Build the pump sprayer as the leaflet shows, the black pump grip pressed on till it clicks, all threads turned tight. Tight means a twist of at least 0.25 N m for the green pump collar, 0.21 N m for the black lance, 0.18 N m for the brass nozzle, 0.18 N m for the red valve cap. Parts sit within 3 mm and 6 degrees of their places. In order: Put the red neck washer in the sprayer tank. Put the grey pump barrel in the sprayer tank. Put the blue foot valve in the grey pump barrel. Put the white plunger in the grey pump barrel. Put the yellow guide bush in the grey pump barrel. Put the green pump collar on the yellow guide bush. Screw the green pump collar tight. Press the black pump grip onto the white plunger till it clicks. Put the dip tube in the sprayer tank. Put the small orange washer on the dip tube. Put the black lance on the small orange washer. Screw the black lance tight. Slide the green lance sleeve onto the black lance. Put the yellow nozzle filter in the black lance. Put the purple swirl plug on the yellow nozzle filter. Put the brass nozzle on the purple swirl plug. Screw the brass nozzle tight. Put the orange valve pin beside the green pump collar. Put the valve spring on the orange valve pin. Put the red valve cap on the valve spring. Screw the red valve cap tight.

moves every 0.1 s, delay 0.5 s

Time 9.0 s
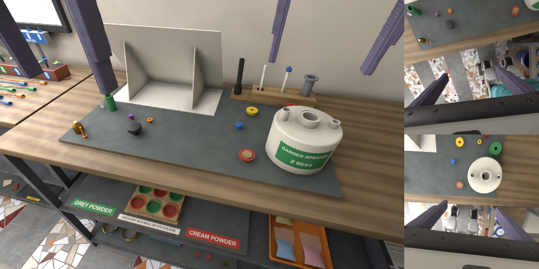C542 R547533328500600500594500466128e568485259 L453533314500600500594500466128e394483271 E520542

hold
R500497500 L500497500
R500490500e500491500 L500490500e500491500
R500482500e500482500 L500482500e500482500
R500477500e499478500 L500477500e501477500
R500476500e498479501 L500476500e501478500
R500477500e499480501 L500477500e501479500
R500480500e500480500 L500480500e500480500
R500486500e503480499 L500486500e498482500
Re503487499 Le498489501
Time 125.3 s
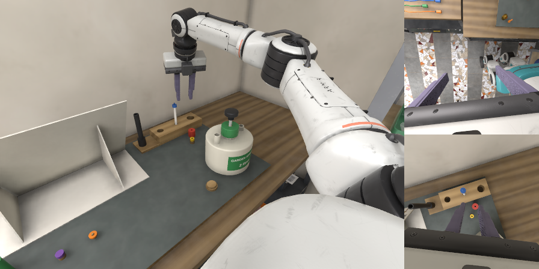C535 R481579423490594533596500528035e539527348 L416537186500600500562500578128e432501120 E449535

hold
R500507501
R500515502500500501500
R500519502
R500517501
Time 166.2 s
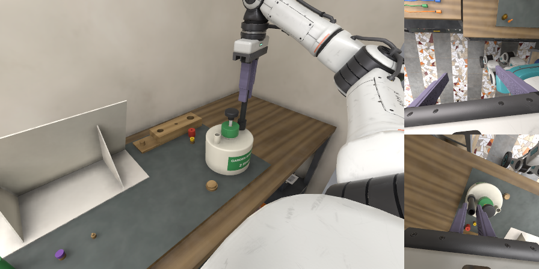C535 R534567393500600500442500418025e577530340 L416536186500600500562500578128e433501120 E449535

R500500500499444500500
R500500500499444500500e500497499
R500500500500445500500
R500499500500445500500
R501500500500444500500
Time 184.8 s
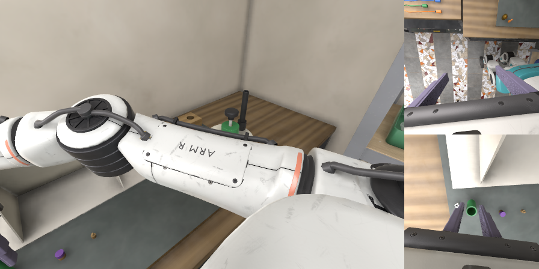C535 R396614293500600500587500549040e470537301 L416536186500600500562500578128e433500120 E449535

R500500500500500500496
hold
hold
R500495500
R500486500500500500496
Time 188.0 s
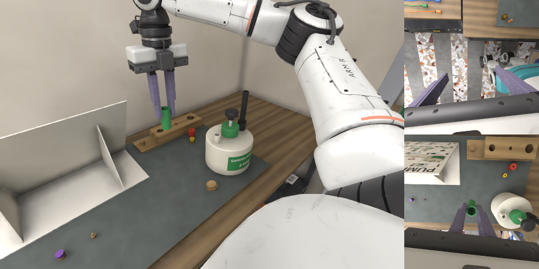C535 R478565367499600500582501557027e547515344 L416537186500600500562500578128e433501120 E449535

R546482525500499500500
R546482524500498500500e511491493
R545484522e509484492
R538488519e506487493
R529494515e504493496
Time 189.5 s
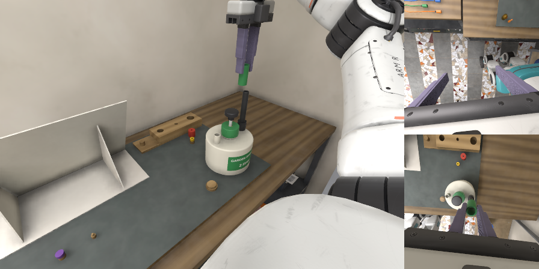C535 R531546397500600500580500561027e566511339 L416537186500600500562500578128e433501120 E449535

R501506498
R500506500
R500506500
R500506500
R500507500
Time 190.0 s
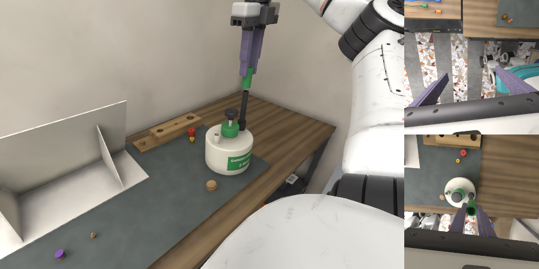C535 R534547394500600501580500561027e571513338 L415536186500600500562500578128e433500120 E449535

R500506500e501508502
R500503500
hold
hold
hold
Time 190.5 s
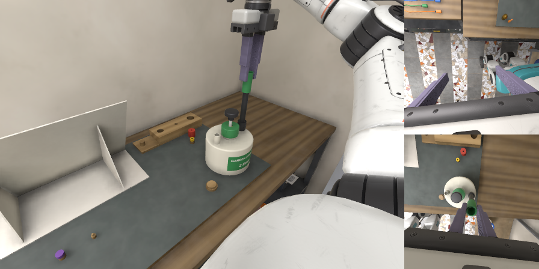C535 R534551394500600500580500561027e573515338 L416537186500600500562500578128e433501120 E449535

R500510500
R500519500
R501523500
R500523500
R500523500
R500522500
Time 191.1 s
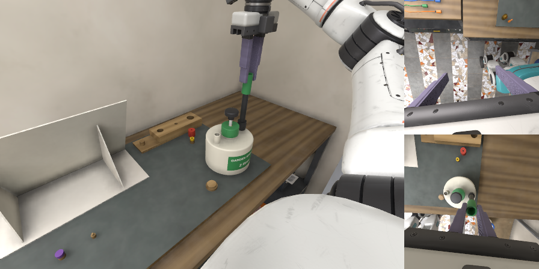C535 R534552394500600500580500561027e573517338 L416536186500600500562500578128e433500120 E449535

R500522500
R500522500
R500520500e504515501
R500517500e503512501
R501513500
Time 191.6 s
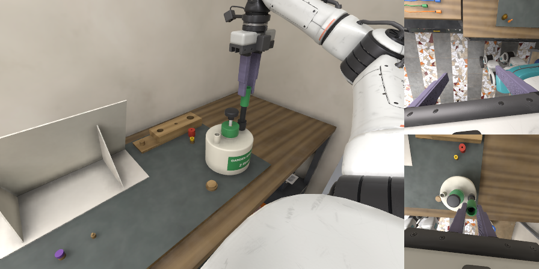C535 R534564393500600500580500561027e577524338 L416536186500600500562500578128e433500120 E449535

R500508500500500500510
R500504500500500500508
hold
hold
R500498500
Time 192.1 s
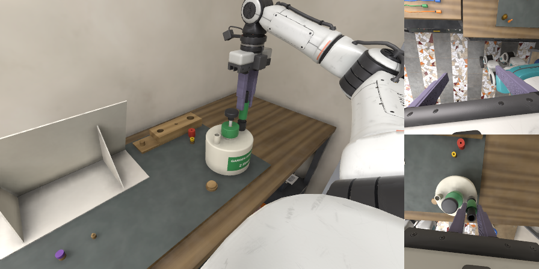C535 R534576393500600500580500561027e580532338 L415537186500600500562500578128e433501120 E449535

R500489500
R500480500
R499475499
R500475499
R500475500
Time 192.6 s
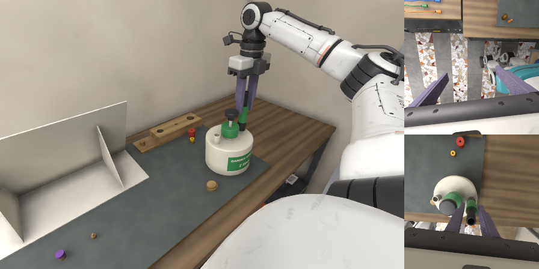C535 R534578394500600500580500561036e580532338 L415537186500600500562500578128e433501120 E449535

R500475501
R496476501e489483502
R491480503e486481502
R477494509e479483504
R464512514e472488508
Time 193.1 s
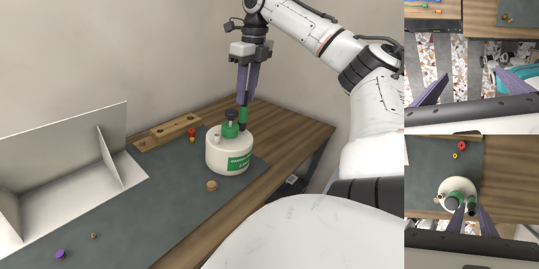C535 R534568393500600500580500561035e578528339 L416537186500600500562500578128e433501120 E449535

R463529515e474496509
R467540513e480504508
R471546512e482508508
R472547511
R472547511
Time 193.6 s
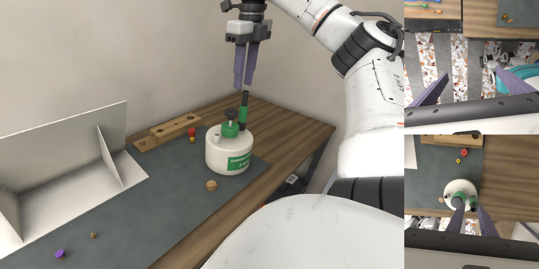C535 R529557395500600500580500561035e570519340 L416536186500600500562500578128e433501120 E449535

R471547511500501501500
R472547512
R472546511
R473544511
R475541510e465518502
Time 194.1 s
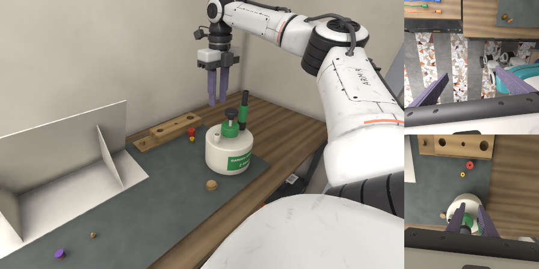C535 R510580403501600500580500561035e555522346 L416536186500600500562500578128e433500120 E449535

R480533508
R486522506
R493511503
R498503501
hold
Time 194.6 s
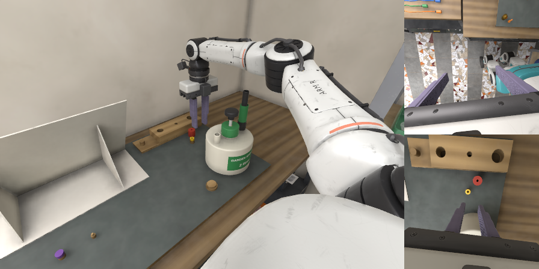C535 R495605409500600499580501560035e536532348 L416536186500600500562500578128e433500120 E449535

hold
R501508501
R501515501501500500500
R500515500
R500511500
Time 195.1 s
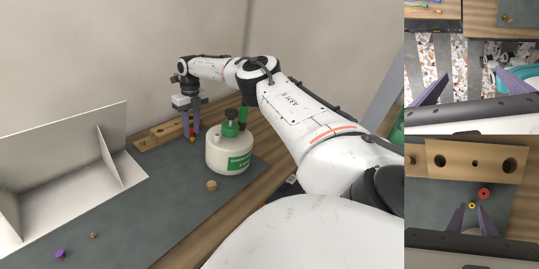C535 R490613410500600499580500560035e530536348 L416536186500600500562500578128e433501120 E449535

hold
hold
R500500500500500500494
hold
hold
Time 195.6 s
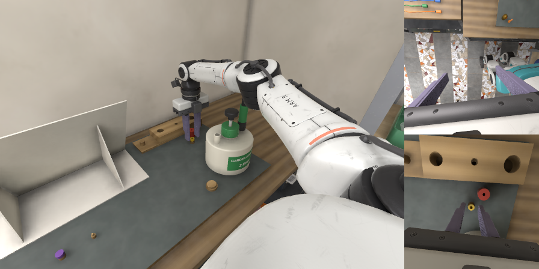C535 R490618411500600500580500560035e531538348 L416536186500600500562500578128e433501120 E449535

hold
R500500500500500500494
hold
R500500500500500500494
hold
R500500500500500500494
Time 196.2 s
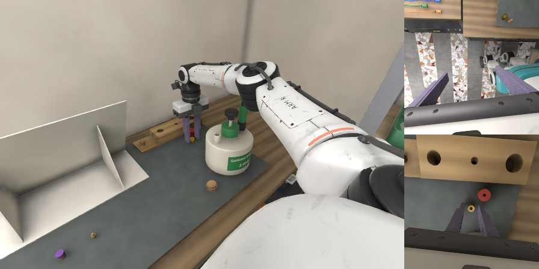C535 R490619411500600500580500560029e530539348 L416536186500600500562500578128e433501120 E449535

hold
R500498500
R500491500
R501483500
R504477498
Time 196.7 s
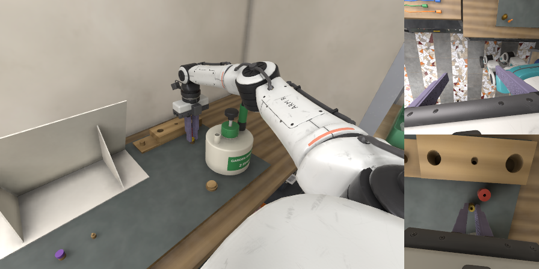C535 R490619411500600500580500560018e530539348 L416536186500600500562500578128e433501120 E449535

R508473497
R517466494e525478500
R524460491e533476499
R527456490e535479496
R528456490e531482495
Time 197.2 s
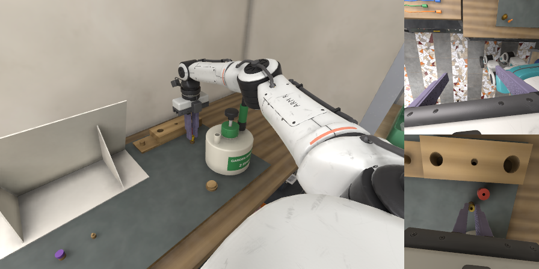C535 R490614411500600501580500560017e533536348 L416536186500600500562500578128e433501120 E449535

R528456490
R528456490
R528456490
R528456490
R527456490
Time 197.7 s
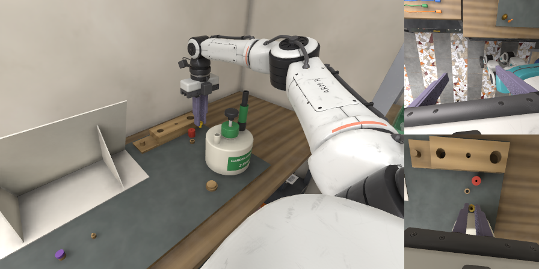C535 R501594407499600501580500560017e550524347 L415536186500600500562500578128e433501120 E449535

R527457490
R528460490e512489493
R528465490
R525478491
R520490493
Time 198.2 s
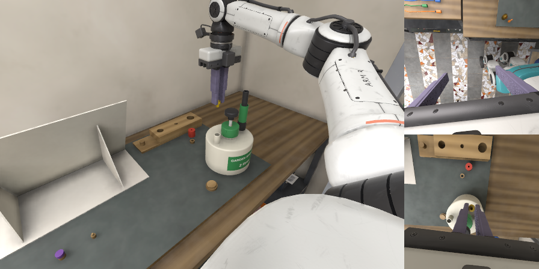C535 R515572402499600501580500560017e561520344 L416536186500600500562500578128e433500120 E449535

R512497496e507499497
hold
hold
hold
hold
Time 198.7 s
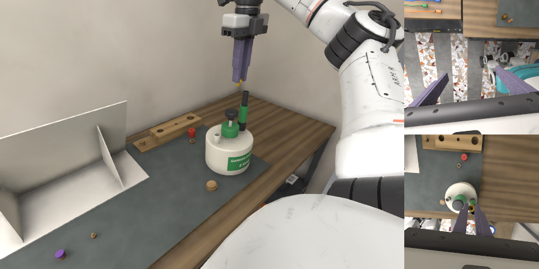C535 R530553397499600501580500560017e569517340 L415537186500600500562500578128e433501120 E449535

hold
R503502496
R505505493e511505497
R504506494
R502506497
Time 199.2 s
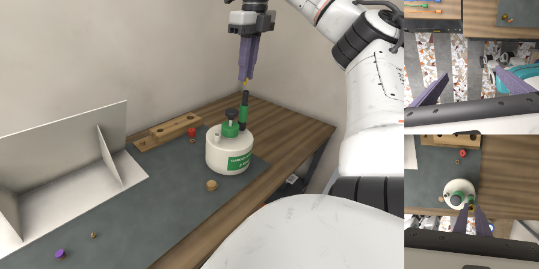C535 R533552396500600500580500560017e571517339 L416536186500600500562500578128e433500120 E449535

R500506500
R500506500
R500506500
R500506500
R500506500
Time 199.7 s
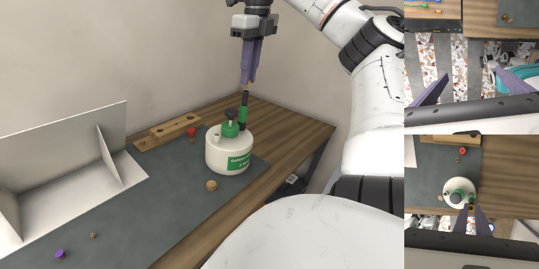C535 R534554393500600501580500560017e574519338 L415536186500600500562500578128e433500120 E449535

R500506500
R500506500
R500506500
R500504500
hold
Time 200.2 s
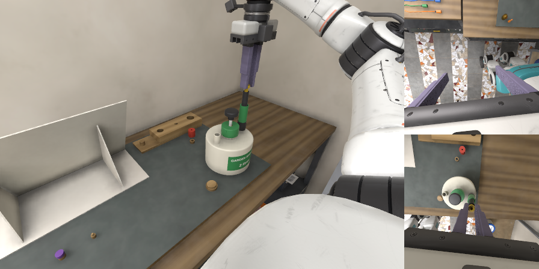C535 R534557393500600501580500560017e575521338 L416536186500600500562500578128e433500120 E449535

hold
R500500500500500500510
R500500500500500500508
hold
hold
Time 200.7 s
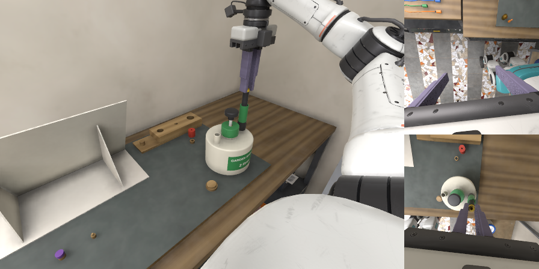C535 R534560393500600501580500560017e576522338 L416536186500600500562500578128e433500120 E449535

R499494500
R499484500
R489483495500497500500
R471491487500492500500
R458503480500488499500
R454512477500487500500e489493503
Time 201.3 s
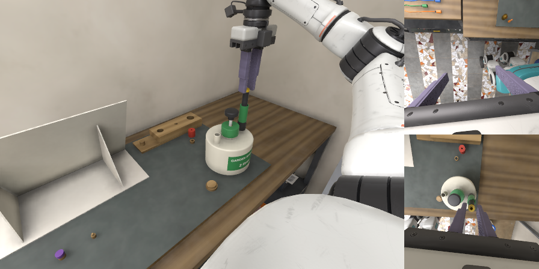C535 R534559393500600500580500560025e576522338 L416536186500600500562500578128e433500120 E449535

R454518476499487500508
R454520476499487501500
R455523475500487501500
R455523474500487501500
R456523473499487501500e480493504
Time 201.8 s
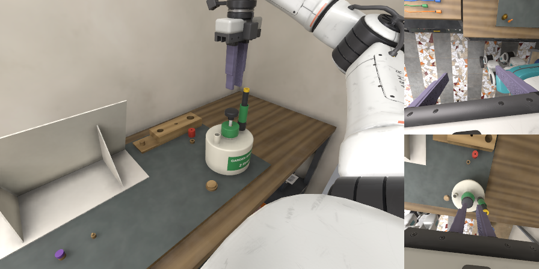C535 R521556387501600501572499570025e571518339 L416536186500600500562500578128e433500120 E449535

R457523473499487501500
R458523472500487501500
R458523471500487501500
R458522470500487501500e470494502
R459522469500487501500
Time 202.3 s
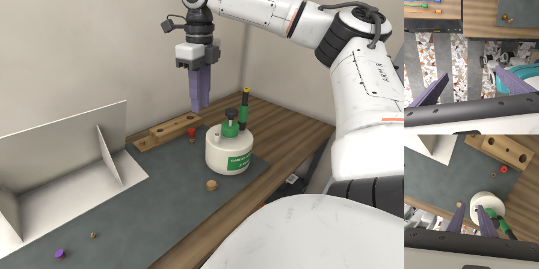C535 R496567373501600500552499585033e563516342 L416536186500600500562500578128e433500120 E449535

R460522468500487501500
R461523468499487501500
R462523467499487500500e463499497
R462523466500487500500
R462522465500487501500
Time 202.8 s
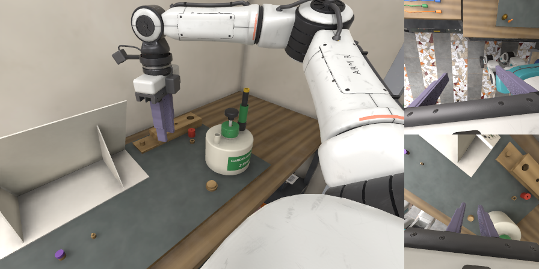C535 R474580358501600501530499595033e549513343 L416536186500600500562500578128e433501120 E449535

R463522465500487501500
R465522465500487501500e461506490
R466522463500487501500e461507487
R466522462500487501500e461510485
R466523461499487501500e461513483
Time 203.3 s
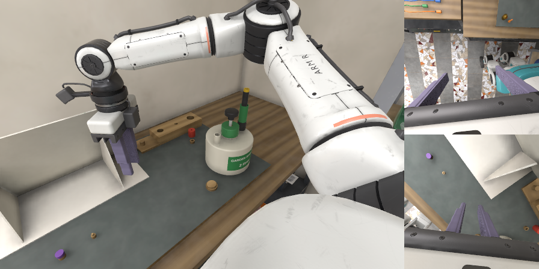C535 R453592339501600500506500600033e528512343 L416536186500600500562500578128e433500120 E449535

R468522463499488501500e463513481
R470521463500489501500e465514479
R475517468500490501500e471513481
R481513475500492501500
R488508485500495501500
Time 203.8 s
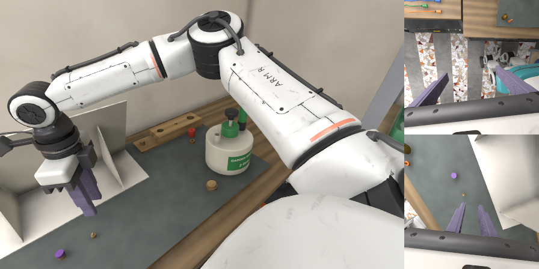C535 R433604319501600500481500598033e506517336 L416536186500600500562500578128e433501120 E449535

hold
hold
R501499500500500500500
R500500500
hold
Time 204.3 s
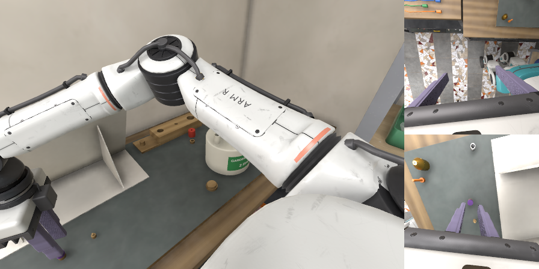C535 R420614302500600500463500593033e487525325 L416536186500600500562500578128e433500120 E449535

hold
R500508500
R500515500
R500515500
R500510500
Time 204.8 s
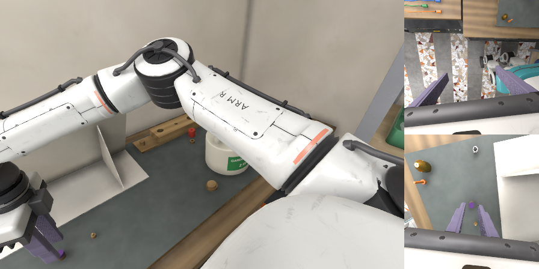C535 R419614302500600500462500593033e487525325 L416536186500600500562500578128e433501120 E449535

R500505500
hold
hold
R500500500500500500467
hold
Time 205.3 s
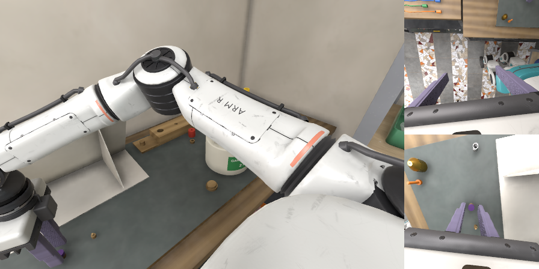C535 R419619302500600500462500593033e487527325 L416536186500600500562500578128e433501120 E449535

hold
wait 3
R500499500
R500491500
R502482502500501500500
R509478512500504500500e513484508
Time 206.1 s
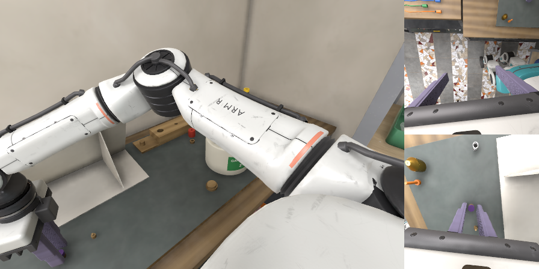C535 R419620302500600500463500593017e486528325 L416536186500600500562500578128e433501120 E449535

R517478523500507500500e521482514
R525476533499510500500e530483520
R529474538499512499500e535484521
R531473539500512499500e537485519
R532473538500512499500e538486517
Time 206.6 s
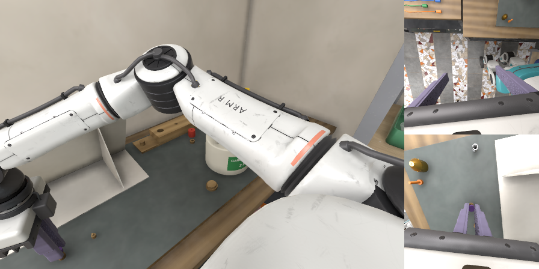C535 R420617302500600500463500593015e487526325 L416536186500600500562500578128e433501120 E449535

R533473538500513499500e539488515
R534474538500513499500e539489512
R535476538500513499500e539492510
R535477537501513500500e539494508
R537478537501513499500e538496506
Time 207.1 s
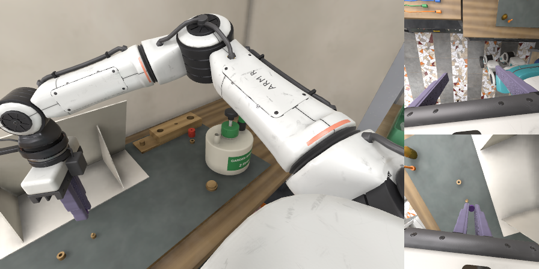C535 R433603319500600500481500598015e504517335 L416536186500600500562500578128e433501120 E449535

R539479537500513499500e537498505
R539479536500514499500e536499503
R539480535500514499500e535500501
R540480534500513499500e533502500
R541479533500513499500e531503499
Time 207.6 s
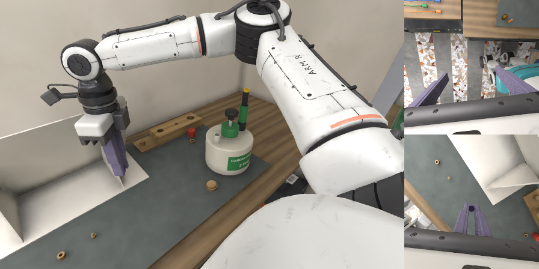C535 R451589340499600500505500600015e526512342 L416536186500600500562500578128e433501120 E449535

R542479532501513499500e529504498
R542479531501514499500e527504497
R543479531500514500500e525504496
R544479530500513500500e522504496
R545479529500513499500e519504496
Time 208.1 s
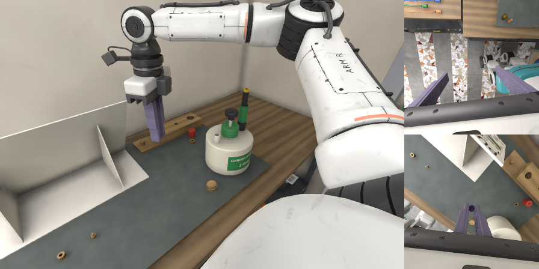C535 R473578359499600499530501595015e546512343 L416537186500600500562500578128e433501120 E449535

R545479528500513499500e515501496
R545479527501513499500
R545480526501513499500
R545482524500513499500
R543484522500512499500
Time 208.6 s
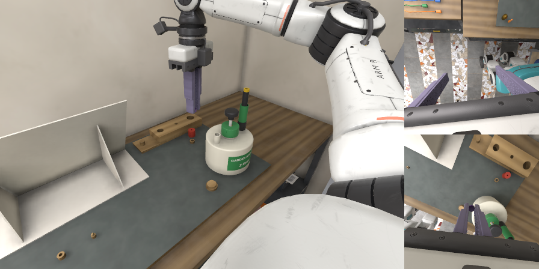C535 R496566376499600499554501584015e561514342 L416536186500600500562500578128e433500120 E449535

R535490518501510499500
R525495513501507499500
R512498507
R503499502500501499500
hold
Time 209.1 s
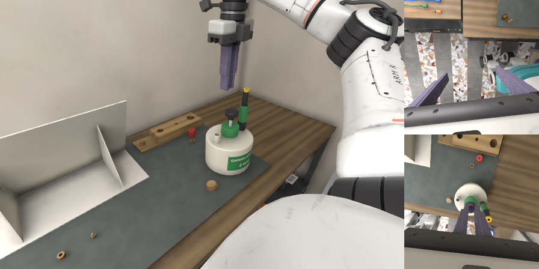C535 R521555391499600499573501569015e569516340 L416536186500600500562500578128e433501120 E449535

hold
R503502495
R506505491
R505506493
R502505498
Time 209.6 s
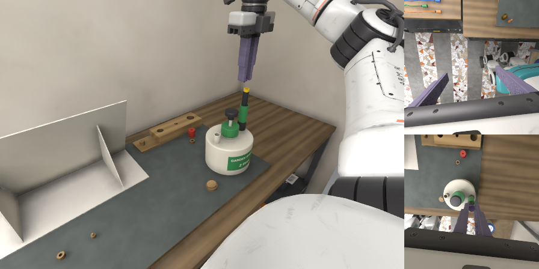C535 R532552396500600500580500560015e570516339 L416536186500600500562500578128e433500120 E449535

R500505500
R500506500
R500507500
R500507500
R500507500
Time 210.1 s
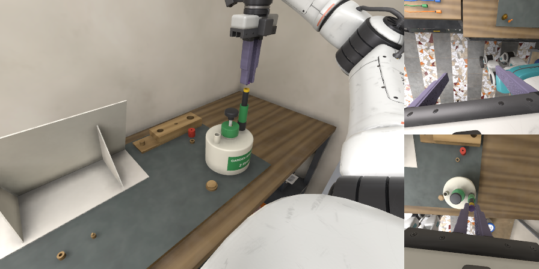C535 R534554394500600500580500560015e573519339 L415536186500600500562500578128e433500120 E449535

R500509500
R501512500500500500500
R501513501
R501513501
R501512501
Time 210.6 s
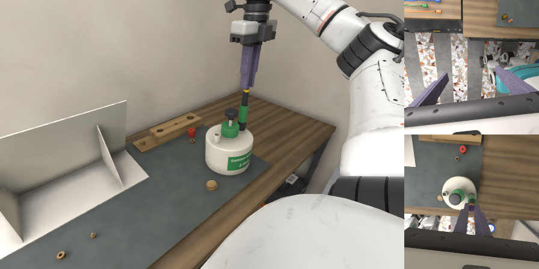C535 R534557394500600500580500560015e574521339 L416536186500600500562500578128e433500120 E449535

R501507501
R501502501
R501501500
hold
hold
